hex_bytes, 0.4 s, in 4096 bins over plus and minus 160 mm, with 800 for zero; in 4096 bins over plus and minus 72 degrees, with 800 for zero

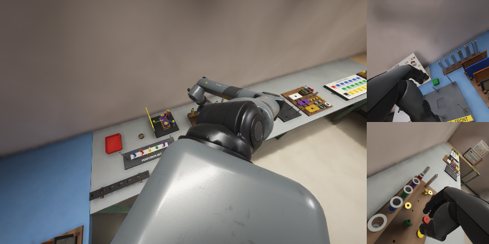R 147 661 573, -7 100 -5, 93 8 37, 22, tips 16 28 124, 25 66 124, 6 66 125, -13 40 66. L -421 451 -323, 0 100 -1, 82 1 57, 96, tips 17 13 122, 29 -106 123, 6 -107 125, -18 -107 121. Base. Head -65 54. Camera 799, 0 81 59, 100 0 0

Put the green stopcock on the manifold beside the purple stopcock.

88880C8217F9802801C58800800800800800800800800800800800800800800800800800800000800800800800800800800800800800800800800800800800800
